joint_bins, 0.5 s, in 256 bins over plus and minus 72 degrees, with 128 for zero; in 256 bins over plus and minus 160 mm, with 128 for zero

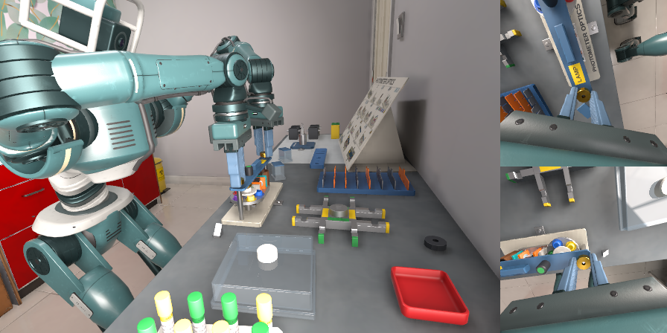R joints 107 33 -96 101 -75 90 -116, 441 -110 102, 0 0 -100, 7 -100 0, 24. L joints 128 26 -122 101 -58 73 120, 440 106 103, 0 0 -100, -86 51 0, 24. Torso joints 249. Base. Camera 643 -619 290, -31 91 -29, 95 30 -8

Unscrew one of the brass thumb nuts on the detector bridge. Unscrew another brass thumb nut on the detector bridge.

126 128 131 128 126 130 76 90 134 124 121 128 134 123 177 90 128 128 128 128
